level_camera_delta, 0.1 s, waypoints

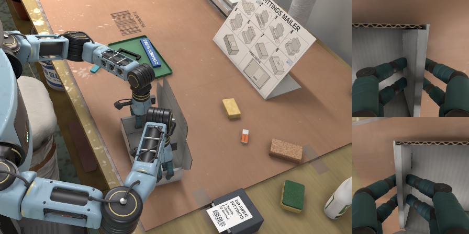R 34 1013 654, 7 98 -18, -33 19 92, 2, tips 19 -20 130, 19 -1 128, -19 -2 128, -19 -20 130. L -41 1029 871, 1 100 -3, -33 3 94, 15, tips 18 20 128, 19 -11 127, -19 -11 127, -19 20 129. Base. Camera 1061, 6 75 66, 100 -8 0

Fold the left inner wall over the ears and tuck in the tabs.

R500506499500500501498t500526487i500470474m500470474r500538478 L499506503518501506485t500481492i500524486m500525486r500466481 B500500500
